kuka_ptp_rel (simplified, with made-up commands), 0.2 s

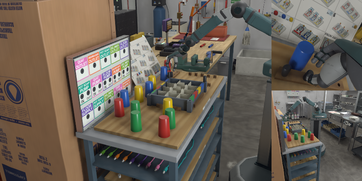R joints 74 50 81 10 21, 279 -670 90, 22 0 -97, -1 -100 0, 29, tips 15 25 124, 24 69 125, 6 69 125. Torso joints 704. Base. Camera 1746 520 689, -63 -68 -37, -72 70 -5

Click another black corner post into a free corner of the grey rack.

PTP_REL {A1 0.02, A2 1.25, A3 0.02, A4 -1.26, A5 -0.01}
